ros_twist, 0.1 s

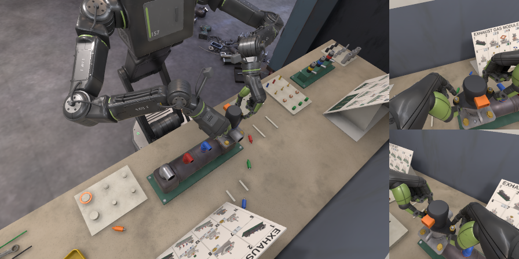R 521 -43 210, -12 43 -90, 97 25 -1, 12, tips 15 28 125, 15 66 126, 6 44 72, -10 40 65, -22 40 59. L 521 59 211, 5 -44 -90, -99 -12 0, 13, tips 15 -27 124, 15 -66 126, 6 -44 74, -10 -40 66, -21 -39 60. Base. Camera 769 -378 821, -40 35 -85, 58 81 6

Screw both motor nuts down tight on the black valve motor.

right_twist: {linear: {x: 0.000, y: -0.002, z: 0.006}, angular: {x: -0.01, y: 0.01, z: 0.74}}
right_gripper: {position: 0.006}
right_thumb: {thumb_x: -0.002, thumb_y: 0.070, thumb_z: -0.001}
right_index: {index_x: 0.001, index_y: -0.058, index_z: 0.001}
right_middle: {middle_x: -0.005, middle_y: -0.001, middle_z: 0.011}
right_ring: {ring_x: 0.000, ring_y: 0.000, ring_z: 0.000}
right_little: {little_x: 0.008, little_y: -0.010, little_z: 0.015}
left_twist: {linear: {x: 0.000, y: 0.000, z: 0.000}, angular: {x: 0.00, y: 0.00, z: 0.67}}
left_gripper: {position: 0.006}
left_thumb: {thumb_x: -0.010, thumb_y: 0.020, thumb_z: 0.020}
left_index: {index_x: -0.009, index_y: -0.004, index_z: 0.018}
left_middle: {middle_x: 0.000, middle_y: 0.010, middle_z: 0.020}
left_ring: {ring_x: -0.010, ring_y: 0.000, ring_z: 0.020}
left_little: {little_x: 0.000, little_y: 0.000, little_z: 0.010}
cmd_vel: {linear: {x: 0.000, y: 0.000}, angular: {z: 0.00}}
